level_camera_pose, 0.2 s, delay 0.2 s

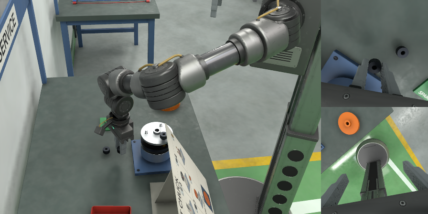R 235 547 1347, 0 100 0, 29 0 96, 110. L -111 900 924, -1 100 0, -55 0 83, 25. Base. Camera 957, 2 61 79, 100 -3 0
R559637587500600500529500596110 L472725481499600500445500583025 B500500500

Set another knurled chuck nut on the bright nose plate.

L475710482500600500403500525000
